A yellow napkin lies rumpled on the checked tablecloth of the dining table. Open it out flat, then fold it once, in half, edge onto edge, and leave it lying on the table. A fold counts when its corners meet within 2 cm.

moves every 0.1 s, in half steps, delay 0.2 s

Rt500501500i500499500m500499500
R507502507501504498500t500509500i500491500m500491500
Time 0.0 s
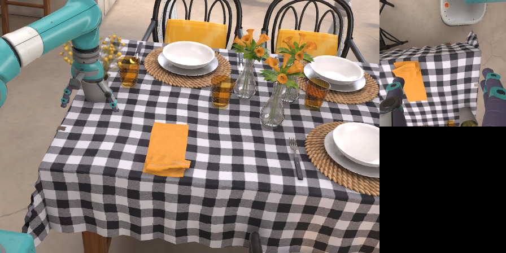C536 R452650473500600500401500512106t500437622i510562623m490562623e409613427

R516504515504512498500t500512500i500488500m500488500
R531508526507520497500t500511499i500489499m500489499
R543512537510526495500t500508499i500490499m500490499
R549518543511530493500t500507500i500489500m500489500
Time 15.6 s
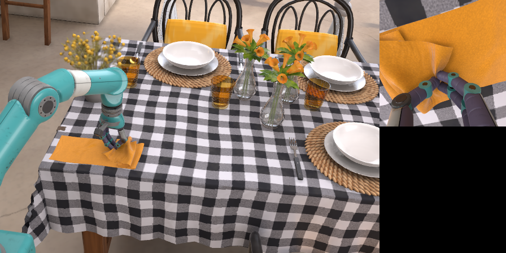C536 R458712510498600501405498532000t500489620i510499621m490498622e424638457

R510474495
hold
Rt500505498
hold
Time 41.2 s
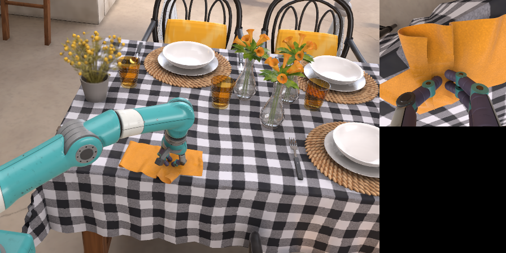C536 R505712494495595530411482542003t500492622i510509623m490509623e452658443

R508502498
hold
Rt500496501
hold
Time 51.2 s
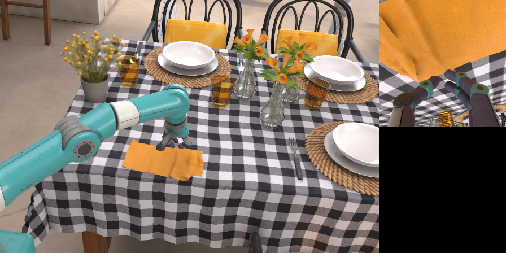C536 R508703505508591540412488546005t500489622i510508623m490508623e449656446

R518508504508504498500t500508496i500494497m500494497
R512514503506504499500t500499501i500502501m500502501
R507522500503502499500
R506524499
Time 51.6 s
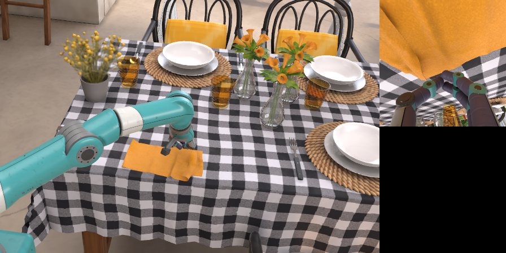C536 R512706506510589545413486548000t500495620i510505621m490504621e451659445

R504522498
R504518498m500501500
R504514498
R504510498
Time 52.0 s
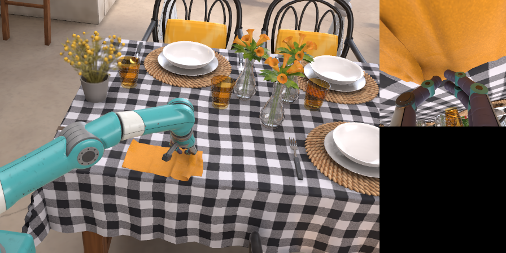C536 R513710506510588546413485548003t500491622i510509623m490508623e451659445

R501508498
hold
R500502500
hold
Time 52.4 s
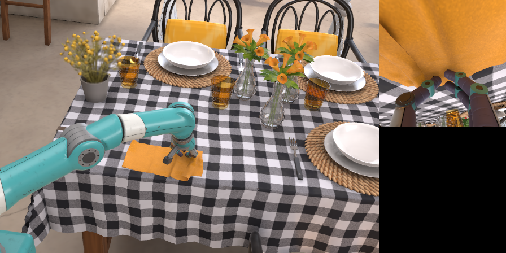C536 R513712505510588546413486548004t500491622i510509623m490509623e452660445

hold
R503502499496502495500t500497500i500503500m500503500
R504502498494504491500t500496500i500505500m500504500
R504502498495506492500t500494500i500506500m500505500
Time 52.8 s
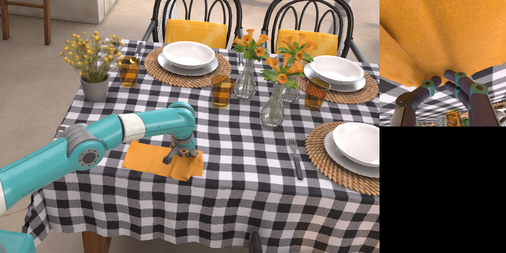C536 R514712505511588545413486548004t500491622i510509623m490509623e452660445

R504502498497504493500t500496500i500505500
R506502499498502496500t500495500i500508500m500505500
R507502497498502496500t500496500i500507500m500504500
R507502497t500495500i500510500m500506500
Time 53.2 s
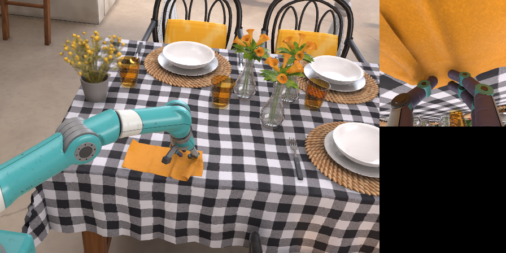C536 R514712504517589542414492551015t500485622i510515623m490513623e450656445

R504500498498500496500t500496500i500508500
R504500498t500494500i500510500m500506500
R505500496498502499500i500509501m500505500
R507500497498502499500t500494500i500509500m500506500
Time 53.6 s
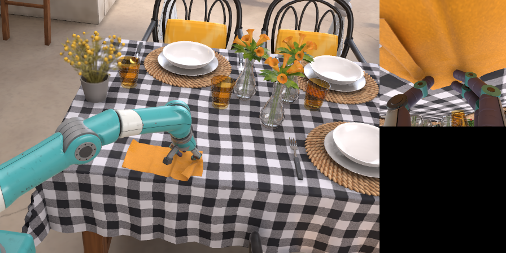C536 R516712504519589541414495552028t500479622i510524622m490520623e450656445

R507500497t500495500i500508501m500505500
R506502499t500495500i500508500m500505500
R505500496499502497500t500495500i500507500m500505500
R505500496499504497500t500495500i500506500m500505500
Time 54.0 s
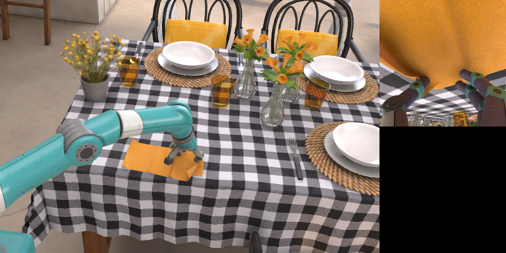C536 R517712503520590540415495552040t500474622i510531623m490525623e450657445

R503500495500508500500t500495500i500506500m500505500
R503500495500514500500t500496500m500504500
R501500494498518499500t500496500i500504500m500505500
R500500493498520499500t500497500i500500501
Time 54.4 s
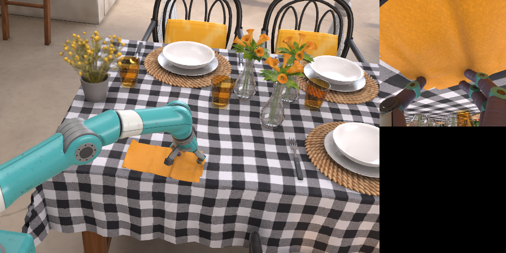C536 R518712502522589539417496556052t500468622i510537622m490530623e450656444

R498500492500522500500t500495500m500505500
R498502492500524500500
R499502490498524499500t500495500i500500501m500505500
R499502490498524499500
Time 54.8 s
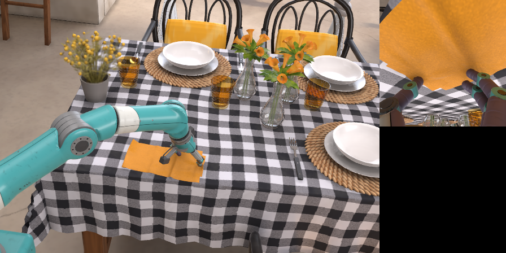C536 R518712500528589535427496568060t500464622i510540623m490535623e448652444

R499502490500524500500t500495500i500501500m500505500
R498502492500524500500i500501500m500504500
R496502491498524499500t500495500i500502500m500505500
R496500491498522499500t500496500i500503500m500504500
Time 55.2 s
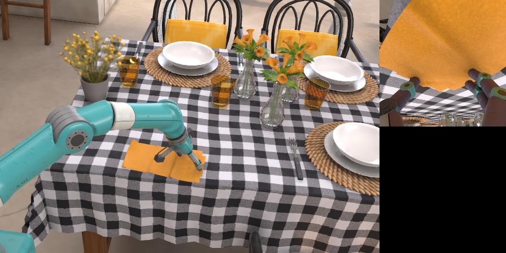C536 R518712498534590528442496581070t500458622i510543623m490541623e445648445

R496502491498520499500t500496500i500503500m500504500
R498502492498516499500t500497500i500503500m500504500
R499500494500510500500i500502500
R499500497500504500500
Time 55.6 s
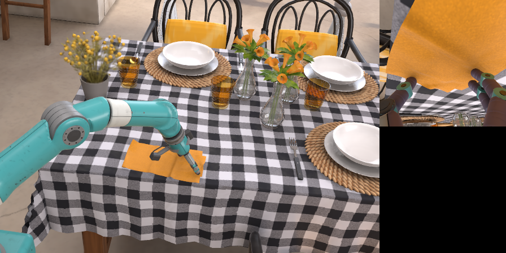C536 R517712496538589523454497589077t500454622i510547623m490545623e444646445

Rt500499500
Ri500499500
hold
hold
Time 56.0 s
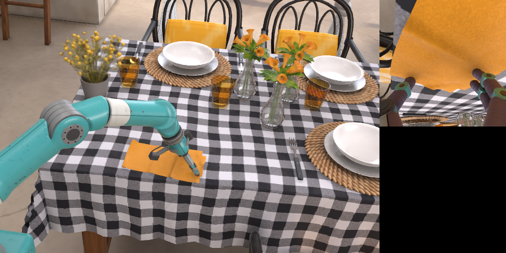C536 R517712495539589522456497590081t500453622i510548623m490547623e443645445

R500500500498502499500i500499500
R500500500497502498500
R500500504497500498500
R499502509497496501500i500499500
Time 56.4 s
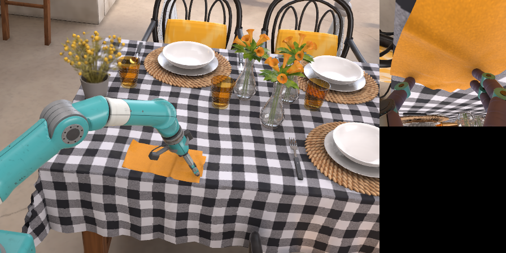C536 R517712495540589521457498590081t500453622i510548623m490547623e443645445

R500502514499494502500
R500502519500492500500
R500502519498490499500
R498502518498490499500
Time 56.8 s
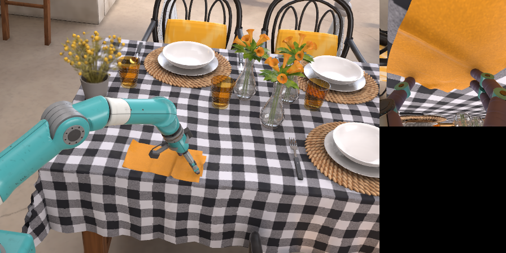C536 R517712497539590521454499589080t500453622i510546623m490547623e443647446

R500502514500492500500
R500502512i500502501
R500502507500498500500
Ri500502501
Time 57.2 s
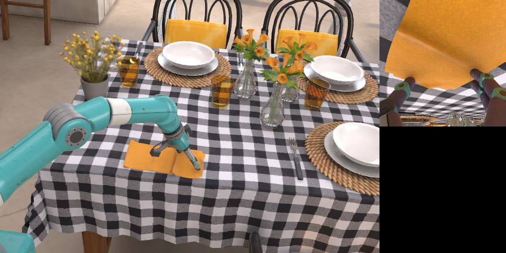C536 R517712501538590523448499586080t500452622i510545623m490547623e444649448

Ri500503500
hold
R500502500
R500494500i500503499
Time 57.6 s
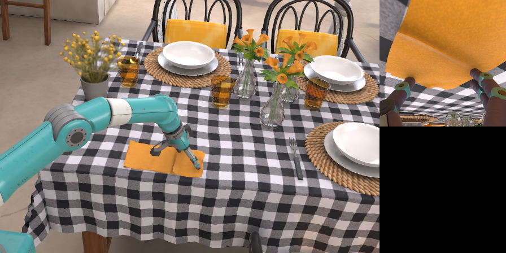C536 R517712501537590524448499585080t500452622i510545624m490547623e444650448

R498482499i500503499
R488454493497496501500i500501500
R475430484495492504500i500499500
R462428481490484508500
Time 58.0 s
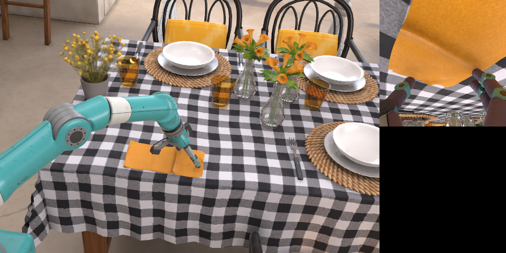C536 R516709501537590523448500585081t500452622i510548623m490547623e444649448

R458438481485478512500
R455444481483472513500
R452444482482470514500
R452444482480470516500
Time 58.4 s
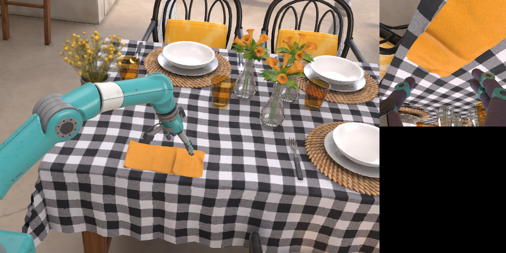C536 R507693496528594520435503576081t500453622i510547623m490547623e439640445

R456450484480472516500
R464460487485476512500
R473470490489482510500
R485484493
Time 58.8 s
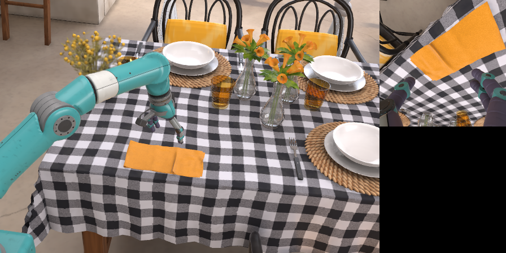C536 R498682493515598512421505561081t500453622i510547623m490547623e439640445

hold
hold
hold
R500500500
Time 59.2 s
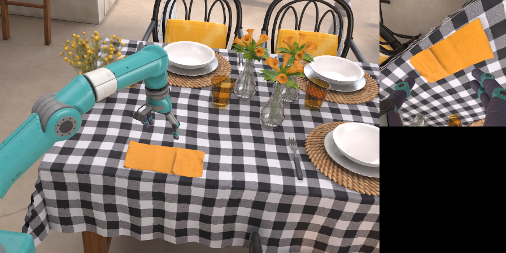C536 R496680492512599510418504558081t500453622i510547623m490547623e439641446

hold
hold
hold
hold
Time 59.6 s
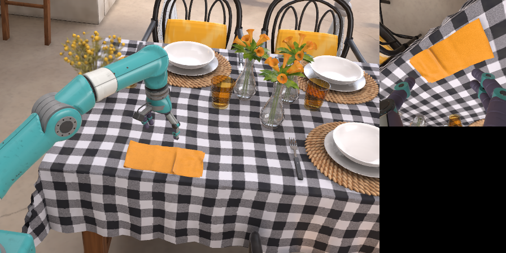C536 R496680492512599510418504558081t500453622i510547623m490547623e439641446

hold
hold
hold
hold
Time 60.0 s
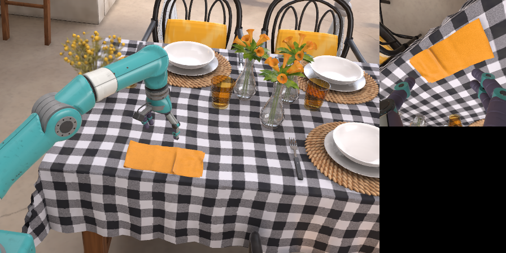C536 R496680492512599510418504558081t500453622i510547623m490547623e439641446

hold
hold
hold
hold
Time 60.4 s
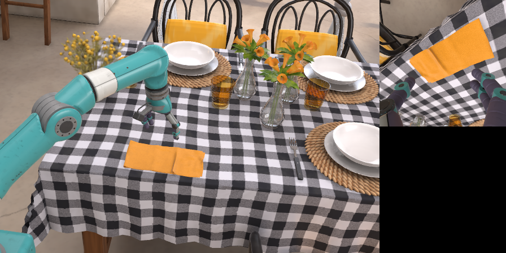C536 R496680492512599510418504558081t500453622i510547623m490547623e439641446

done
